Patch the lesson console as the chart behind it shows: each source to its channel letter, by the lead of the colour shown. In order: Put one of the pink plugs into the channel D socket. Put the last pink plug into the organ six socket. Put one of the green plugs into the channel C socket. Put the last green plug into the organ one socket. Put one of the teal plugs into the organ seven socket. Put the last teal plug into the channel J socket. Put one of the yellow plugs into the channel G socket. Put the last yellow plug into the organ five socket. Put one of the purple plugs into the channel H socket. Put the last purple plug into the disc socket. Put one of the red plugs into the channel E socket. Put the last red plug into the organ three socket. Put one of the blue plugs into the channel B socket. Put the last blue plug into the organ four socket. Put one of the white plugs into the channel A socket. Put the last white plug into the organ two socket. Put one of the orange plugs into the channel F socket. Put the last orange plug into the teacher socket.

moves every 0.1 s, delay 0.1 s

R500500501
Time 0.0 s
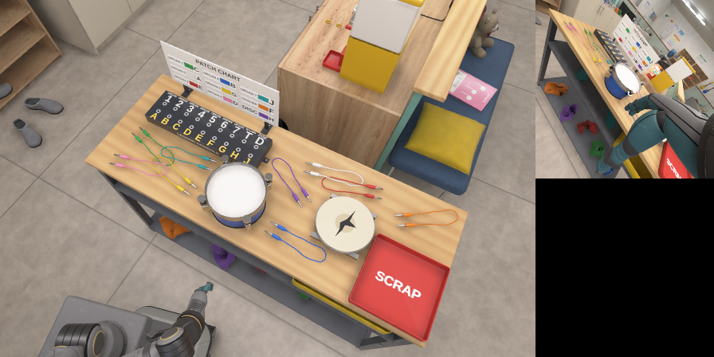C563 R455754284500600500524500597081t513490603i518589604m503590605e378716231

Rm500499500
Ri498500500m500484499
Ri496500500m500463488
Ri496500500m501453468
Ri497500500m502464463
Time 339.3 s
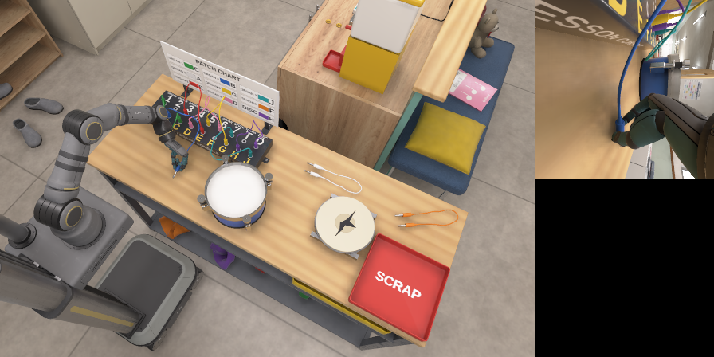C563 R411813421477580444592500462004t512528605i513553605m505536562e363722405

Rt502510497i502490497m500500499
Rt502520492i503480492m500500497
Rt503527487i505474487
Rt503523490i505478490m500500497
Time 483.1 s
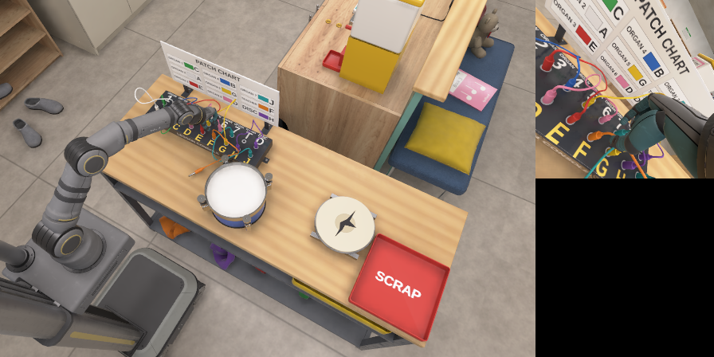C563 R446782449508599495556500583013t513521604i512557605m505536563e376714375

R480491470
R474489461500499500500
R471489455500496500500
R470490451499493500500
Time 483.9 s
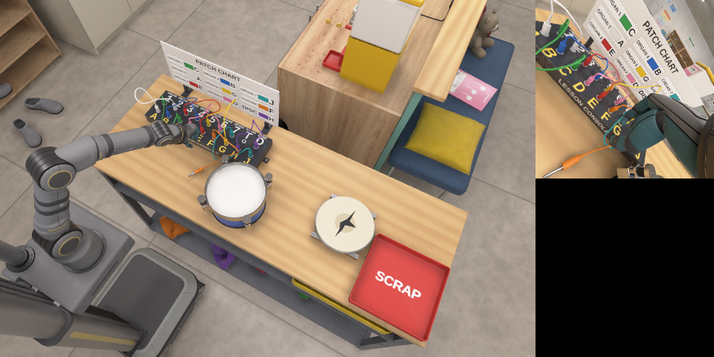C563 R431777425510599496546499589013t513521604i512557605m505536563e366696354

R472500457499475500500
R481500468500474500500
R497500486500474500500
R513500503500474500500e521507511
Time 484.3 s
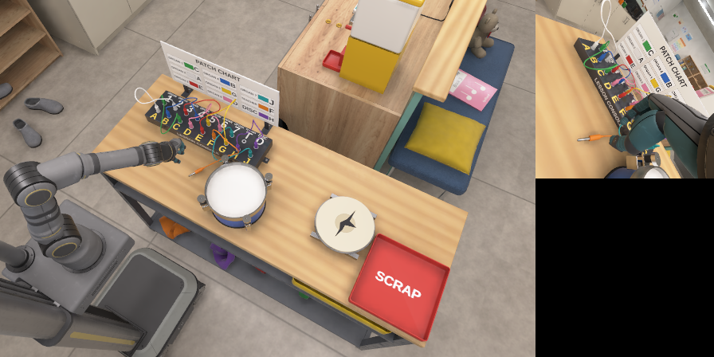C563 R422777411511599498522500598013t513521604i512557605m505536563e360692343

R530500519500475499500
R539502529500475499500
R540509531500475499500
R536518527500475499500
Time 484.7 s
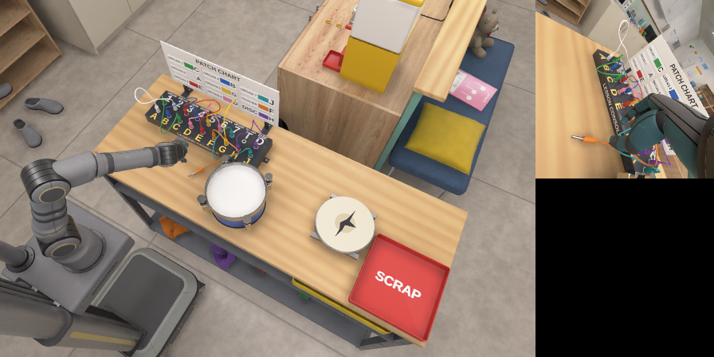C563 R428777414512599501493500600013t513521604i512557605m505536563e369695348

R527531518501475499500
R518542510501476499500
R510548504501479499500
R505549500501483499500
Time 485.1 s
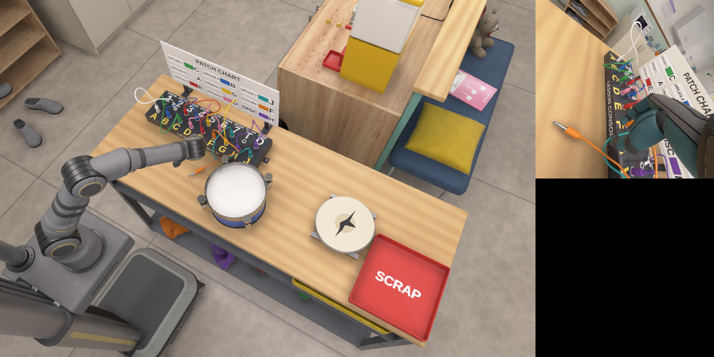C563 R438785421512599504465500594013t513521604i512557605m505536563e385706356

R501543499501489499500
R500534499500494500500
R500521500500497500500
hold
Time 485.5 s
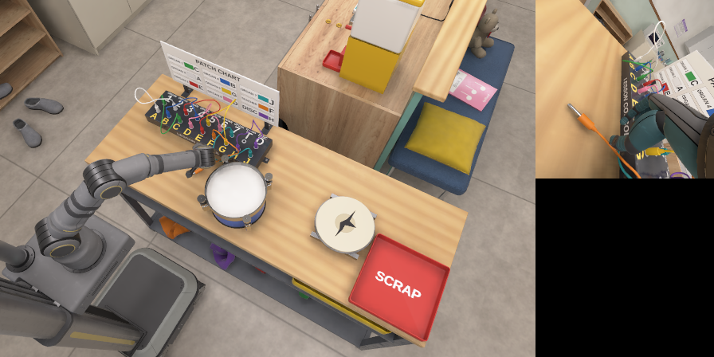C563 R439799421512599507451500587013t513521604i512557605m505536563e392715358

hold
hold
hold
R499494500501499499500
R498489500501499497500
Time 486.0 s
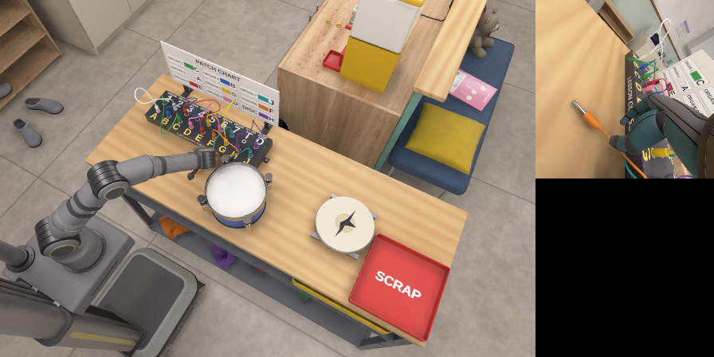C563 R439802421512599507450500587013t513521604i512557605m505536563e393716359

R498489499502498496500
R497495499502497496500
R498504499502497496500
R499511500502498497500
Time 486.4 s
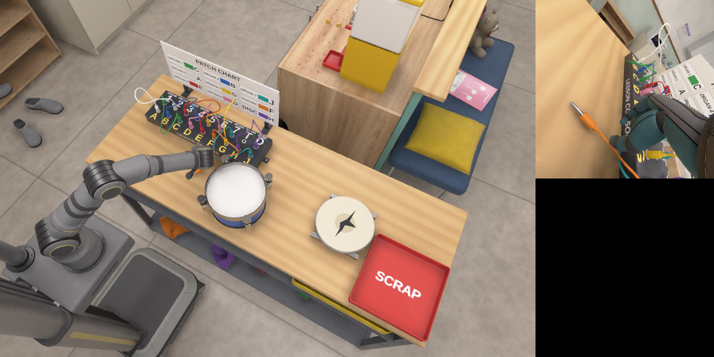C563 R438799421515598509449500586013t513521604i512557605m505536563e392714357

R499511500
hold
hold
hold
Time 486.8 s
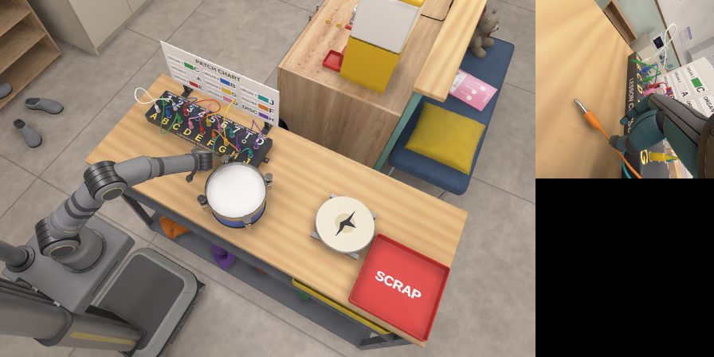C563 R438802421518598511447500585013t513521604i512557605m505536563e392714357

hold
R493505496503503496500
R487511491505506491500
R483517488506507489500
R485519489505506490500
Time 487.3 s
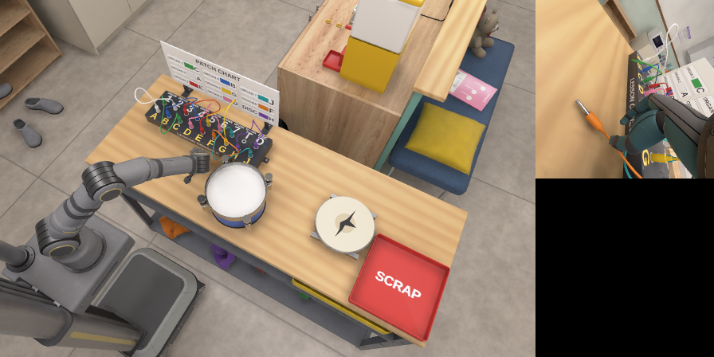C563 R437804421521597513449499586013t513521604i512557605m505536563e392712355

R490520492503504494500
R495518496
R498512498
hold
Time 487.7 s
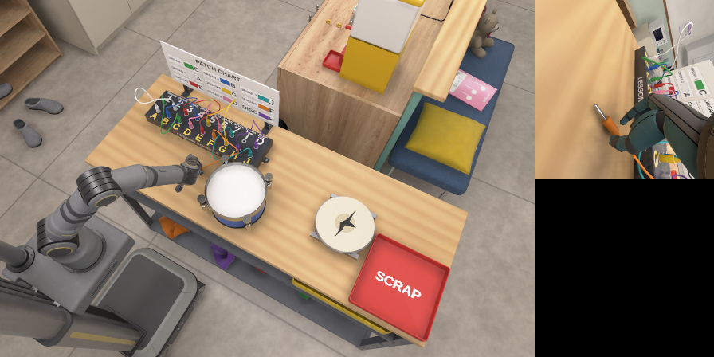C563 R433810418530594516454500589013t513521604i512557605m505536563e392711351

R500502500
hold
Rt500503500i500499500
Rt500505500i500496500
hold
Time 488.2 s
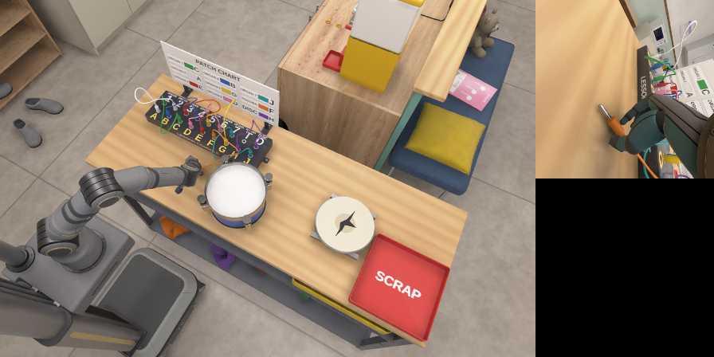C563 R433812418531594516454500589012t513522604i512557605m505536563e392711351

Rt500504500i500496500
Rt500504500i501496500
Ri501496500
Rt500504500i501496500
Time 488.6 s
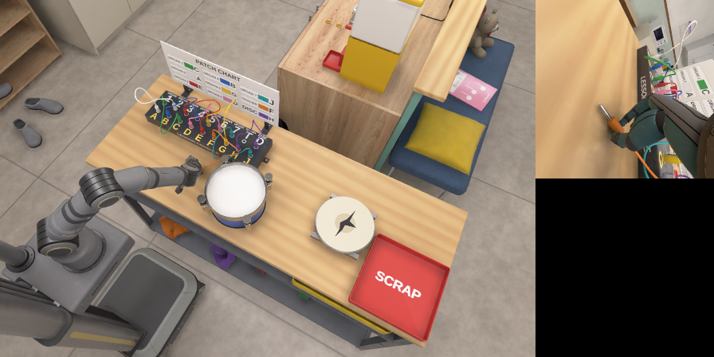C563 R433812418530594516454500589005t513527604i513553605m505536563e392711351

Rt500504499i500496499
Rt501514495i502487495m500500498
Rt503522490i504478490m500500497
Rt503524488i504477488
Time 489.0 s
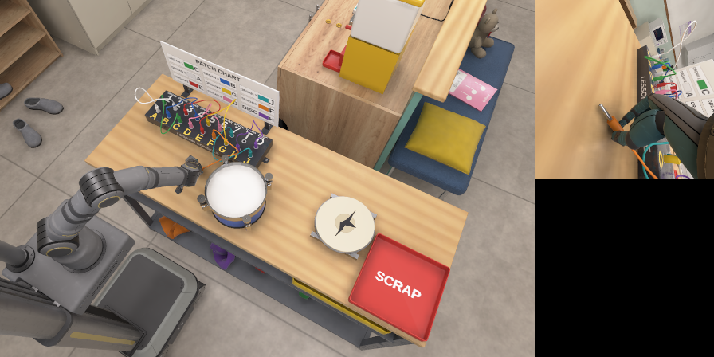C563 R433812418530594516454500589002t513529604i513551605m505536562e392711351

Rt503525488i505476488m500500497
Rt503524489
Rm500500497
hold
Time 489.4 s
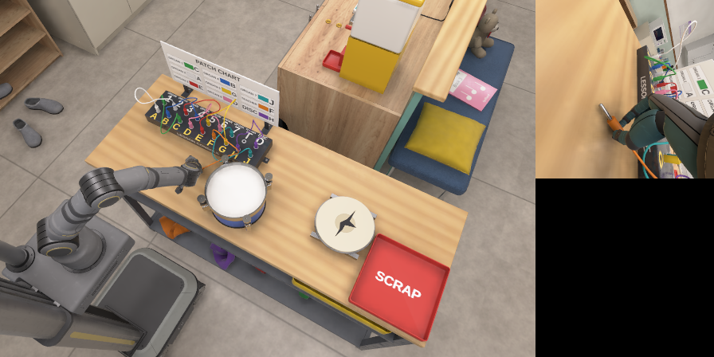C563 R433812418530594516454500589000t513530604i513550605m505536559e392711351

hold
R500492500m500500497
R498484501
R493478502499501501500
